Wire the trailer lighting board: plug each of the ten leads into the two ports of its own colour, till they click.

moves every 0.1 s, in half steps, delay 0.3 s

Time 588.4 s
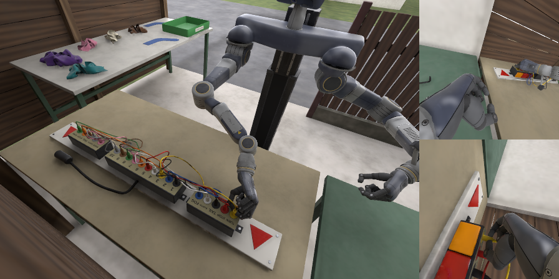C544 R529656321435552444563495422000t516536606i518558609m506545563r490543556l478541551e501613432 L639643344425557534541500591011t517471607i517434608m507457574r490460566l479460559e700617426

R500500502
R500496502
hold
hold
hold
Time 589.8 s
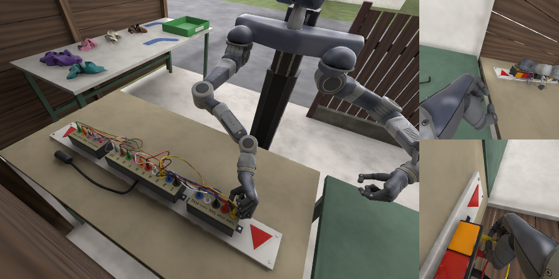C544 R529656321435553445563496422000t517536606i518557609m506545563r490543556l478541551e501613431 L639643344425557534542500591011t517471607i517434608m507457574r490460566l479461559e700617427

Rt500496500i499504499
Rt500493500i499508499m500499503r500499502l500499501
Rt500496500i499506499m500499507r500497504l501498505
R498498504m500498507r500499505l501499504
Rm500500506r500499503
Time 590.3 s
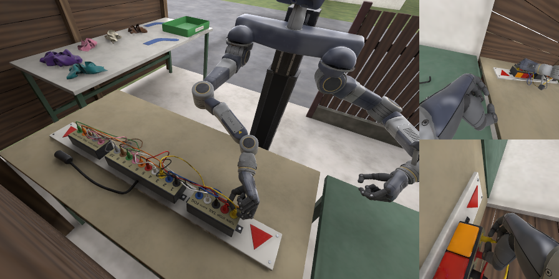C544 R530656321436553445563496422007t517531607i518561609m506545563r490543556l478541551e501613431 L639643344425557534541500591011t517471607i517434608m507457574r490460566l479460559e700617427

Rm500500505r500500502l501499504
R507490511r500500502
R521472524i500499500m500500502r500500502l500500504
R534446540r500500502l500500502
R539422552500502498500r500500502e482466500
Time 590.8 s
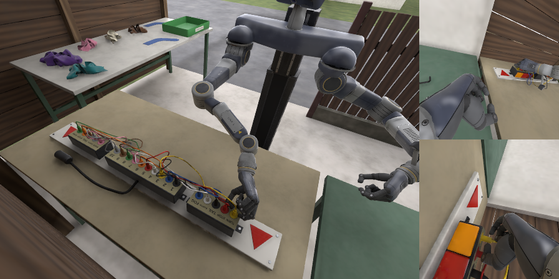C544 R530655321435553445563496422012t517528607i517566608m506543573r490541561l479539557e501613431 L639643344425557534541500591011t517471607i517434608m507457574r490460566l479460559e700617427

R533418568505506492500r500500502e477462504
R523430587512514483500e477468508
R511448604519520476500r500499501e474482515
R502466615521522472500r500499501e471496523
R487480617522526468500e464504532
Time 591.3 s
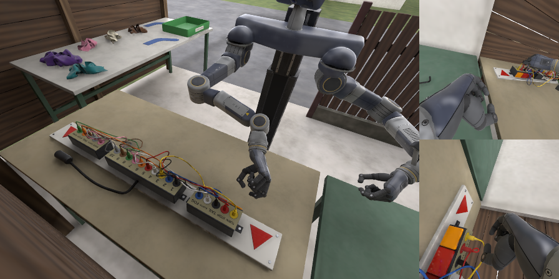C544 R538639335436557448560495420011t517528607i517565608m506543574r490541565l479539559e496607433 L639643344425557534541500591011t517471607i517434608m507457574r490460566l479461559e700617427

R472490614520528462500e459512544
R453496603520528460500
R437498596519530458500
R426502587517530456500
R419504580515530453500
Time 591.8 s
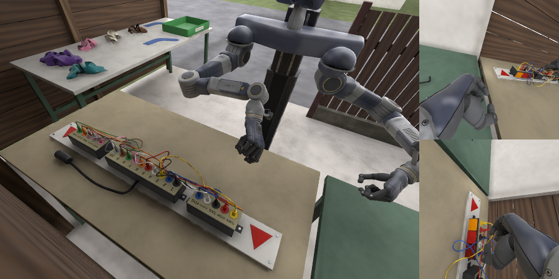C544 R536633366449582473540495409011t517528607i517565608m506543574r490540566l479539559e486606441 L639643344425557534541500591011t517471607i517434608m507457574r490460566l479460559e700617427

R415506575511532453500e468548609
R416508573509532453500e480550612
R416506573507530452500e496556614
R416506573503530452500e512558614
R415508575499530454500
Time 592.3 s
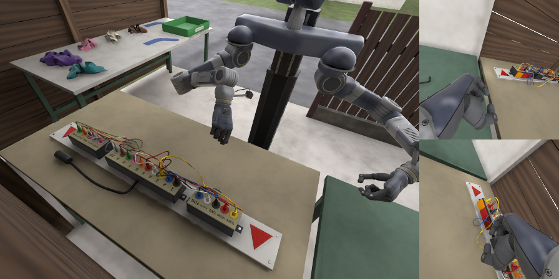C544 R516635388484599495511496401011t517528607i517565608m506543574r490540566l479539559e475618466 L639643344425557534541500591011t517471607i517434608m507457574r490460566l479460559e700617426

R417510576497528453500
R415510577495528455500
R415510579493530455500
R415512581491530457500e557540567
R413512583488528459500e554532556
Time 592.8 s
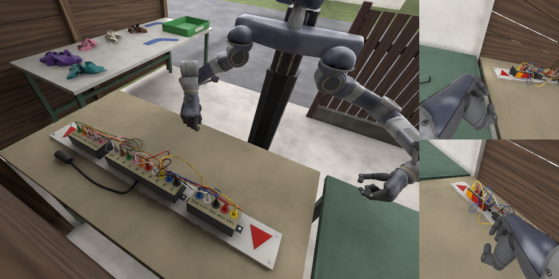C544 R495637408528596493483498402011t517528607i517565608m506543574r490540566l479539559e480635497 L639643344425557534541500591011t517471607i517434608m507457574r490460566l479460559e700617426

R410512587484526460500e548526541
R410514589484524462500e539520530
R412514587486524466500e525508525
R416514585485520472500e512500521
R428510575488516479500e500494516
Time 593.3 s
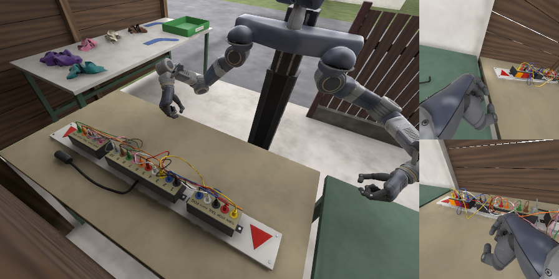C544 R473640430558576471457499410011t517528607i517565608m506543574r490540566l479539559e495646514 L639643344425557534541500591011t517471607i517434608m507457574r490460566l479460559e700617426

R444506556492510485500e493490511
R466504535495506491500e493490507
R486502515
hold
hold
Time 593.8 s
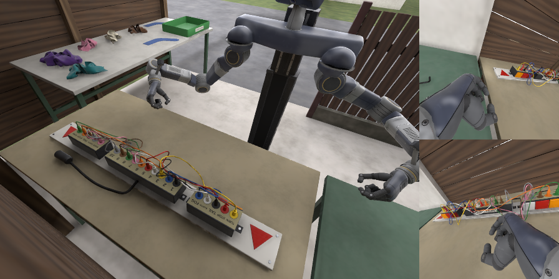C544 R454642448567557453443500418011t517528607i517565608m506543574r490540566l479539559e498646519 L639643344425557534541500591011t517471607i517434608m507457574r490460566l479460559e700617426

hold
hold
hold
R502502500
hold
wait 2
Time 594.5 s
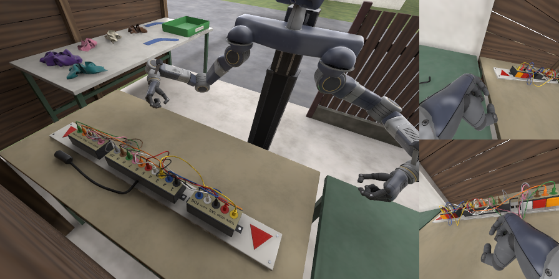C544 R453642449567557453443500418011t517528607i517565608m506543574r490540566l479539559e498646519 L639643344425557534541500591011t517471607i517434608m507457574r490460566l479460559e700617426

hold
hold
hold
hold
hold
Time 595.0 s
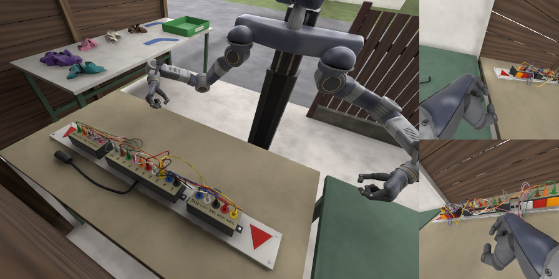C544 R453643449567557453443500418011t517528607i517565608m506543574r490540566l479539559e498646519 L639643344425557534541500591011t517471607i517434608m507457574r490460566l479460559e700617426

hold
hold
hold
hold
hold
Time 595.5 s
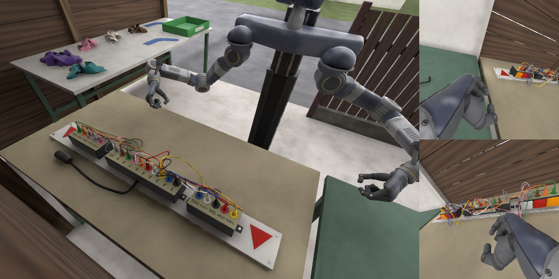C544 R453643449567557453443500418011t517528607i517565608m506543574r490540566l479539559e498646519 L639643344425557534541500591011t517471607i517434608m507457574r490460566l479461559e700617426

done
